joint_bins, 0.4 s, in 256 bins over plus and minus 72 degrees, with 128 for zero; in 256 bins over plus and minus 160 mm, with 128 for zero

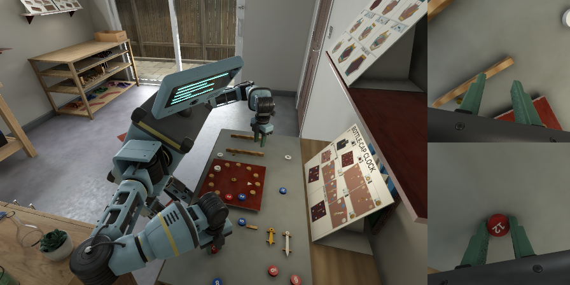R joints 126 88 -88 133 -86 95 93, 355 -390 880, -1 0 -100, 74 67 -1, 30. L joints 129 38 -81 112 101 -101 118, 459 153 951, -1 1 -100, 69 -73 -1, 37. Torso joints 328. Base. Camera 466 -773 1606, -21 78 -59, 97 24 -3

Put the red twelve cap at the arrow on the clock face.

130 127 130 128 131 131 128 58 128 128 128 128 128 128 128 86 128 128 128 128
